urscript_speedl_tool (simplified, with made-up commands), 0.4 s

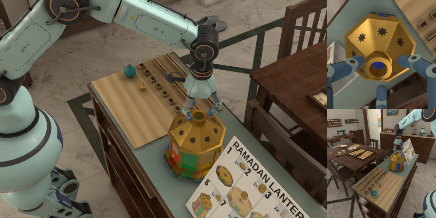R 99 812 738, 0 100 0, 67 0 74, 59, tips 0 -38 147, 33 18 147, -32 19 147. Base. Camera 1052, -1 74 67, 100 1 0

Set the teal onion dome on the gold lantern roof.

speedl(in_tool([0.216, 0.064, -0.011, -0.01, -0.01, -0.28]), a=5)
rq_move(140)
set_thumb([0.000, 0.000, 0.000])
set_index([0.000, 0.000, 0.000])
set_middle([0.000, 0.000, 0.000])
set_base([0.000, 0.000, 0.000])
